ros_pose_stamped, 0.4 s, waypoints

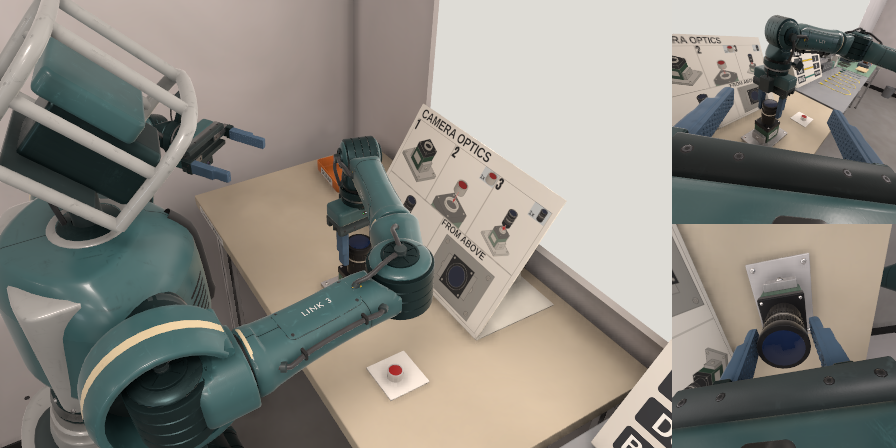R 465 76 122, 0 0 -100, -100 -7 0, 57. L 316 250 280, 59 -80 -7, -81 -59 -4, 110. Base. Camera 17 -680 854, 37 70 -60, 88 -48 -2
right_pose: {position: {x: 0.4646, y: 0.0759, z: 0.1219}, orientation: {x: 0.730, y: -0.683, z: 0.002, w: 0.000}}
right_gripper: {position: 0.0572}
left_pose: {position: {x: 0.3162, y: 0.2497, z: 0.2799}, orientation: {x: 0.646, y: -0.343, z: 0.614, w: 0.297}}
left_gripper: {position: 0.1100}
base: {forward: 0.0000, left: 0.0000, turn_left: 0.000}

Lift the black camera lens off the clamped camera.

right_pose: {position: {x: 0.4646, y: 0.0759, z: 0.1223}, orientation: {x: 0.727, y: -0.686, z: 0.002, w: 0.001}}
right_gripper: {position: 0.0382}
base: {forward: -0.0001, left: 0.0000, turn_left: 0.000}
